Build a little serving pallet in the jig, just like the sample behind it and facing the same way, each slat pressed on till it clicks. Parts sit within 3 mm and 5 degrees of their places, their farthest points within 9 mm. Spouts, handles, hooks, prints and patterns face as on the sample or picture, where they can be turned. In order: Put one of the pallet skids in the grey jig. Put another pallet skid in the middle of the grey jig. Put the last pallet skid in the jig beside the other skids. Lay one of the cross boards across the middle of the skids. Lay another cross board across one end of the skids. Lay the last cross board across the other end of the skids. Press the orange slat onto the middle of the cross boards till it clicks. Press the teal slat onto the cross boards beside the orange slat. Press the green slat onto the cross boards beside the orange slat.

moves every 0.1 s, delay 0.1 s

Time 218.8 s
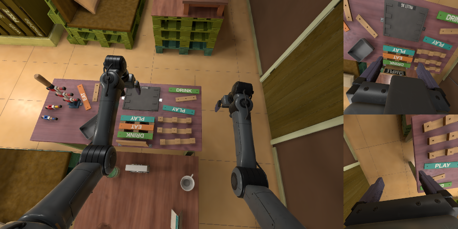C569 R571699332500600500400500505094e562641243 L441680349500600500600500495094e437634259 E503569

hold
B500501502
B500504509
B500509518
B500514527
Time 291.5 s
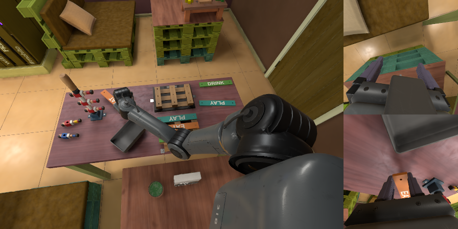C561 R432693368474594520437499422037e512645297 L371683208500600500532500595094e457636180 E429560

R549475517500487499500
R549481517500487499500
R549489516500488500500
R549497516500488500500
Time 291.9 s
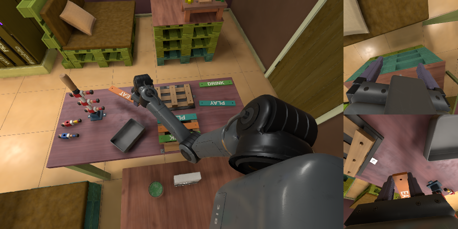C561 R454685375471595515454500411037e520649294 L371683208500600500532500595094e457636180 E429560

R549500516500488500500
R549500517500488500500
R549500517500488500500
R549500516500487499500
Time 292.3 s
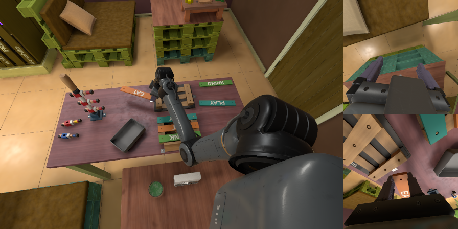C561 R476685382468594509472499404037e518648292 L371683208500600500532500595094e457636180 E429560

R549500516501487499500
R550500517501488500500
R550500517500488500500
R549500517500488500500
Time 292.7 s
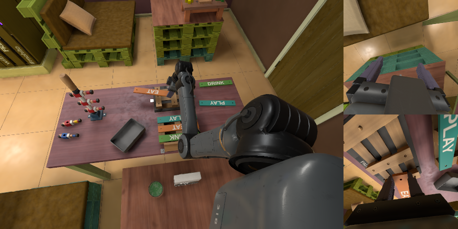C561 R498685390467594503491500400037e517647299 L371683208500600500532500595094e457636180 E429560

R548500516500488500500
R547501515500488499500
R539503513500490499500
R530506510500493500500
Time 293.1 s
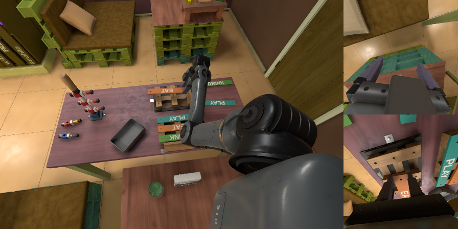C561 R518685397467594497509500400037e521644310 L371683208500600500532500595094e457636180 E429560

R518509506500496500500
R508511502500498500500
R503508501
R501504500
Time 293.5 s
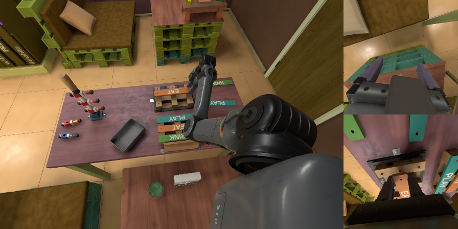C561 R523689398467594496513500401037e523644313 L371683208500600500532500595094e457636180 E429560

hold
R499501500
hold
hold
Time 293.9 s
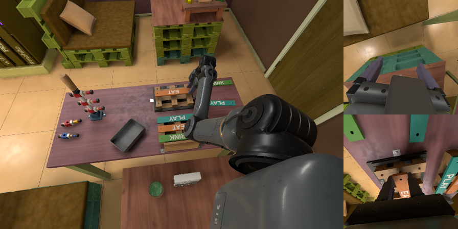C561 R523690398467594496513500401037e523644313 L371683208500600500532500595094e457636180 E429560

R501502500
R501505500
R500507500
R500507500
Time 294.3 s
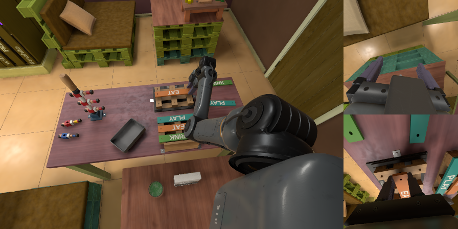C561 R523692398467594496513500401037e524644312 L371683208500600500532500595094e457636180 E429560

R500506500
R500506500
R500505500
R500504499
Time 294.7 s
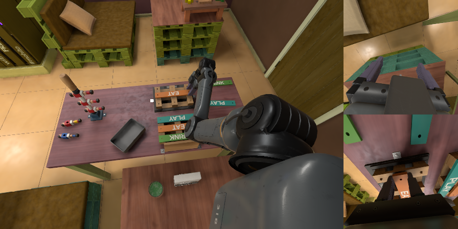C561 R523694398467594496513500401037e524645312 L371683208500600500532500595094e457636180 E429560

hold
hold
R500501500500500499510
R500501500500500499509
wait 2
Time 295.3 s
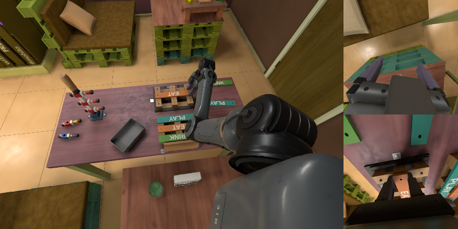C561 R523695398467594496513500401037e524645312 L371683208500600500532500595094e457636180 E429560

hold
hold
hold
hold
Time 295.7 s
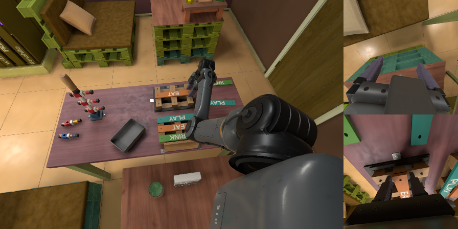C561 R523695398468595496513500401046e524645312 L371683208500600500532500595094e457636180 E429560

R500496500
R500493500
R499492500
R498493500500500500460
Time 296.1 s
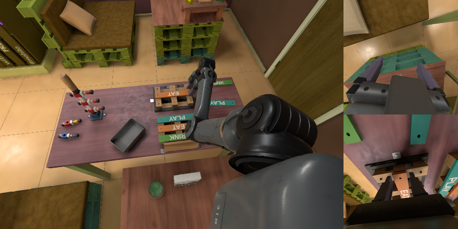C561 R523693398468595496513500401046e524645312 L371683208500600500532500595094e457636180 E429560

R493497499500500498460
R486500498501500495460
R477501497501500491500
R469500497501500488460
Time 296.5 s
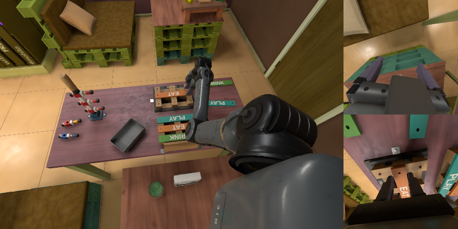C561 R517692398476597497513500401026e526646310 L371683208500600500532500595094e457636180 E429560

R465501496502500487500
R465501496502500487500
R470502496501500489500
R477501497501500492500
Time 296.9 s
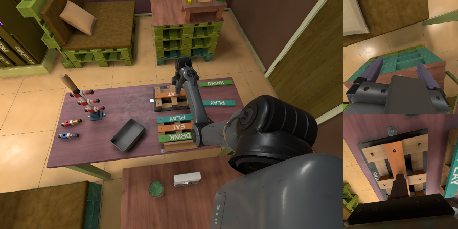C561 R503692396495600499513500401000e532647310 L371683208500600500532500595094e457636180 E429560

R486500498501500495500
R494500499
R498500500
hold
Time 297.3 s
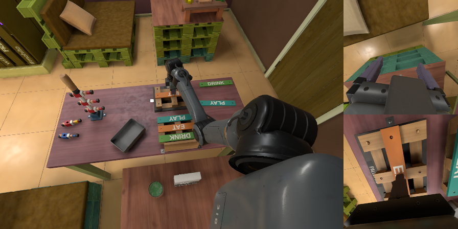C561 R499692395500600500513500401000e532647312 L371683208500600500532500595094e457636180 E429560

hold
hold
R500502500
R500504500
R500505500
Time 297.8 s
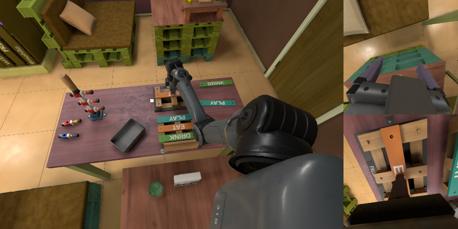C561 R498693395500600500513500401000e532647311 L371683208500600500532500595094e457636180 E429560

R501505499
R501506498
R501508497
R502511496
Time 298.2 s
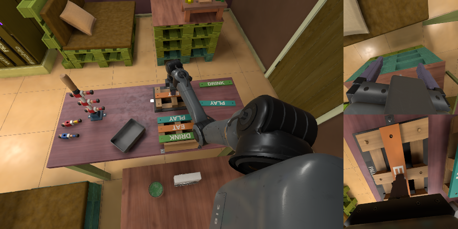C561 R499694395500600500513500401000e533647311 L371683208500600500532500595094e457636180 E429560

R502513494
R503515493
R503517493
R503517492
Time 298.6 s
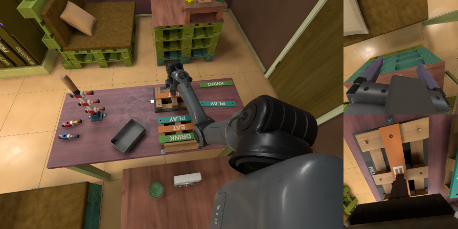C561 R499695395499600501513501401000e533647310 L371683209500600500532500595094e457636180 E429560

hold
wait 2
R502508496
R500500499
R500494500
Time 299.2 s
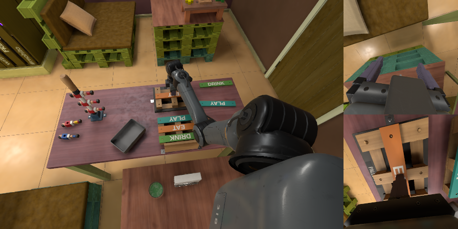C561 R499694395500600500513500401000e533647311 L371683208500600500532500595094e457636180 E429560

R501488501
R504486501
R510488499500500500540
R525494496500501499540
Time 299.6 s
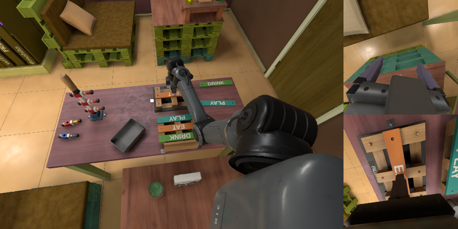C561 R501689395500600500513500401000e533647311 L371683208500600500532500595094e457636180 E429560

R538498495500502500540
R549500493500502500540e518507486
R555500493500502500540
R558501493500503500528
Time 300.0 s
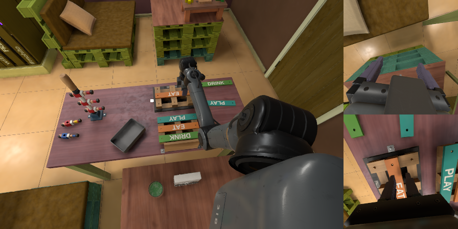C561 R521688392500600500510500400042e540650305 L371683208500600500532500595094e457636180 E429560

R558501493500503499500
R557500493500503499500
R558500493499503500500
R558500493499503500500
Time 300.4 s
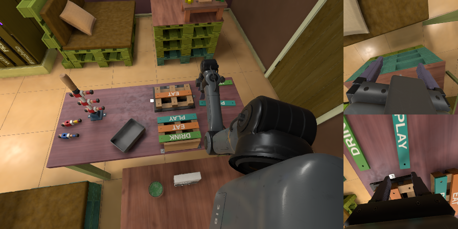C561 R547689389499600500505500400056e544651301 L371683208500600500532500595094e457636180 E429560

R555500493500503499500
R547502494
R537504495500501499500
R523508498500501500500
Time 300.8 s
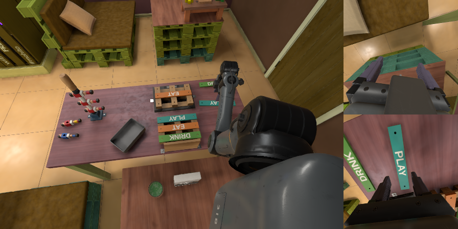C561 R568689387500600500502500400056e548651300 L371683208500600500532500595094e457636180 E429560

R511511499500501500500
R503512499
R500512500
R500508500
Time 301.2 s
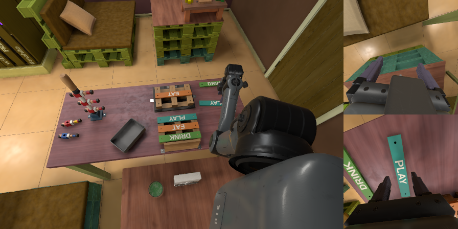C561 R571695386500600500501500400056e549652300 L371683208500600500532500595094e457636180 E429560

R500504500
hold
hold
hold
R500502500
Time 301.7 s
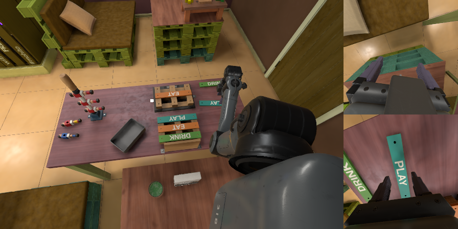C561 R571696386500600500501500400056e549652300 L371683208500600500532500595094e457636180 E429560

R501506499
R500512499
R500518500
R500521500
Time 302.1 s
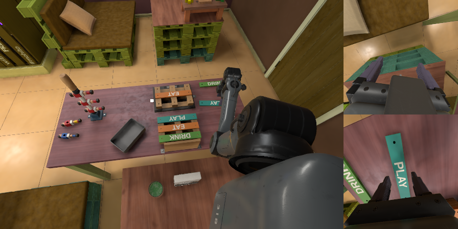C561 R571701386500600500501500400056e549652299 L371683208500600500532500595094e457636180 E429560

R500520500501500500460
R500514500501500500460
R500508500500500500460
hold
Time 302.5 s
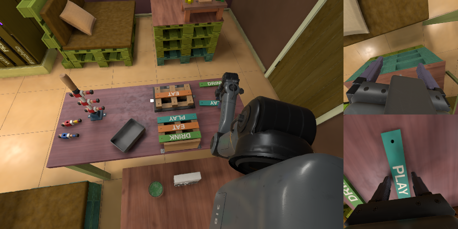C561 R571707386500600500501500400046e550652298 L371683208500600500532500595094e457636180 E429560

R500500500500500500468
hold
hold
hold
hold
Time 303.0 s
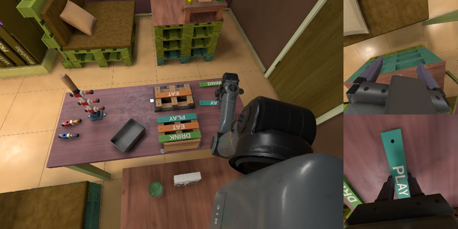C561 R571707386500600500501500400037e550652298 L371683208500600500532500595094e457636180 E429560

hold
R499495500
R499488500
R500475501
R498464501
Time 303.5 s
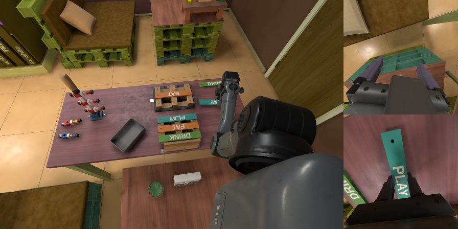C561 R571701386500600500501500400037e549652299 L371683208500600500532500595094e457636180 E429560

R491464504
R481471507499499500500
R466483511499498500500
R453494516500498500500
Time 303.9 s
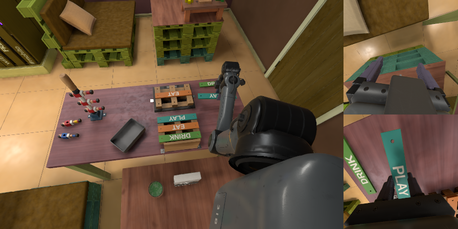C561 R562689389500600500502500400037e547651302 L371683208500600500532500595094e457636180 E429560

R445500518500498500500
R443500519500497501500
R442500520501497501500
R442500520501497500500
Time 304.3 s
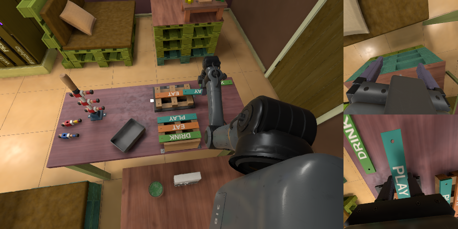C561 R537689397500600500506500400037e543649308 L371683208500600500532500595094e457636180 E429560

R443500519500497500500
R443500519500497501500
R444499519
R448499517500498501500
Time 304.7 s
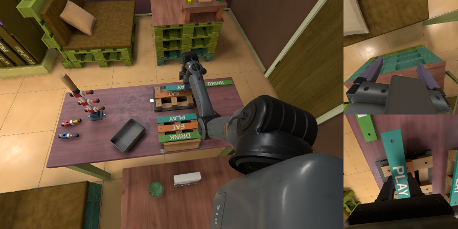C561 R512689405500600500510500401037e535644319 L371683208500600500532500595094e457636180 E429560

R460500513500498500500
R474500509
R488502504501499501500
R496505501
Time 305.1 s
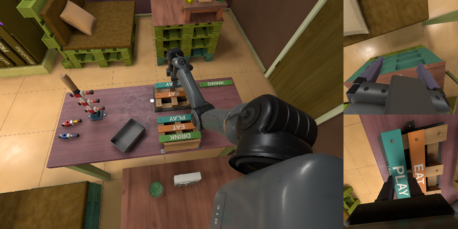C561 R499689410500600500512500401037e530640325 L371683208500600500532500595094e457636180 E429560

R499508499
R500510500
R500508500
R500504500
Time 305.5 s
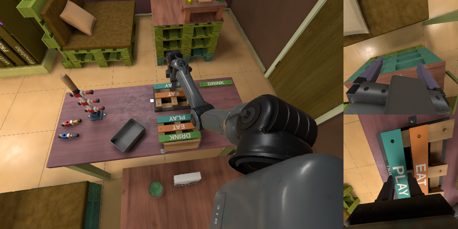C561 R499693410500600500513500401037e530640324 L371683208500600500532500595094e457636180 E429560

R500502500
hold
hold
R501502500
R501504500
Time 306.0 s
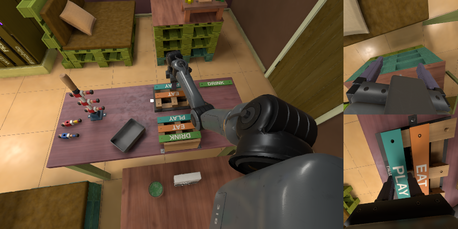C561 R499693410500600500513500401037e530640324 L371683208500600500532500595094e457636180 E429560

R501505500
R500505500
R500505499
R500505499
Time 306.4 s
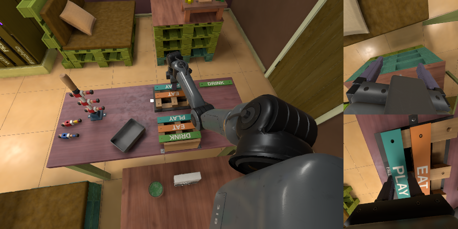C561 R499695410500600500513500401037e530640324 L371683208500600500532500595094e457636180 E429560

hold
R500502499
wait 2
R501506497
R501509496
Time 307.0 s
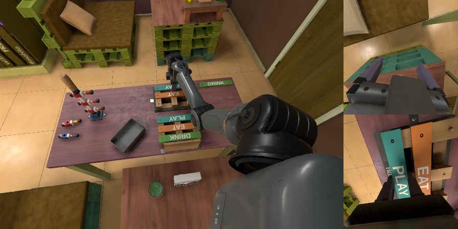C561 R499696410500600500513500401037e530640324 L371683208500600500532500595094e457636180 E429560

R502512495
R502515493
R503516492
R503518491
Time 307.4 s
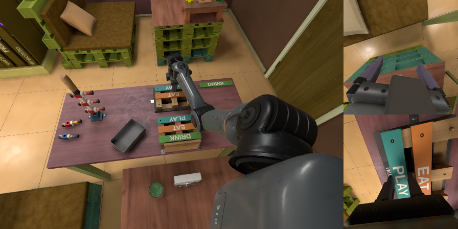C561 R499696409500600501513501401037e531641323 L371683209500600500532500595094e457636180 E429560

R503519491
hold
hold
R502510495499500500510
R501502499
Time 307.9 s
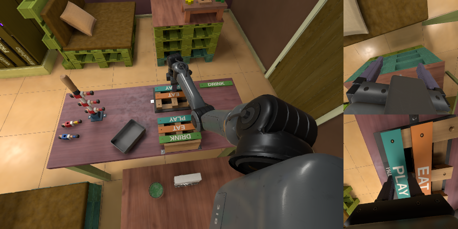C561 R499696409500600500513500401037e531640324 L371683209500600500532500595094e457636180 E429560

R500500499
R500500500
R499498502501500500500
R500498501
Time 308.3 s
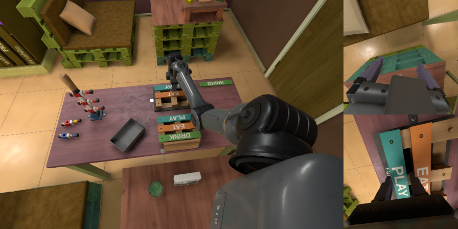C561 R499696410500600500513500401047e530640325 L371683208500600500532500595094e457636180 E429560

R500494500
R501489499
R503484501
R509483503500500500509
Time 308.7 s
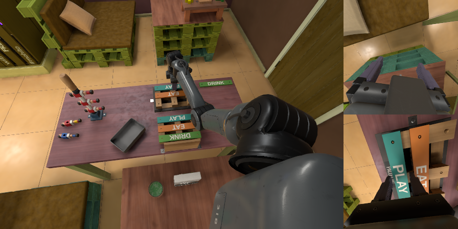C561 R500692410500600500513500401047e530640324 L371683208500600500532500595094e457636180 E429560

R523488506
R538496508
R550500511
R557501513500501500500
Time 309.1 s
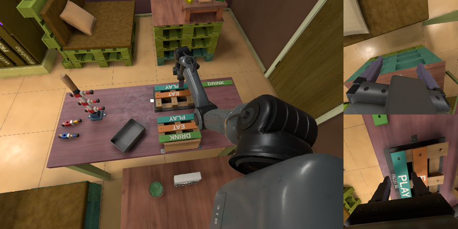C561 R515689413500600500513500401056e535640325 L371683208500600500532500595094e457636180 E429560

R559500514
R559500514
R559500514
R559500513
